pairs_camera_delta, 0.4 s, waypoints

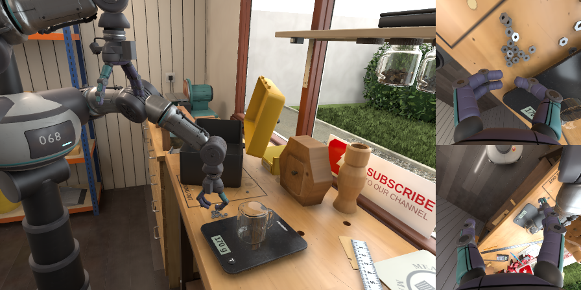R -186 -96 511, -3 93 37, 46 -31 83, 83, tips 0 -50 96, 8 49 97, -8 49 97. L -15 173 727, -3 93 37, 94 16 -31, 13, tips 0 13 84, 8 -12 85, -8 -11 85. Camera 462, 3 -93 -37

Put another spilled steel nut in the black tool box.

R: position x=+0 y=+0 z=+0 | L: position x=+0 y=+32 z=+12 rotation rx=+0.0 ry=-1.7 rz=-0.7 grip=-1 thumb thumb_x=+0 thumb_y=+0 thumb_z=-1 index index_x=+0 index_y=+1 index_z=+0 middle middle_x=+0 middle_y=+0 middle_z=+0
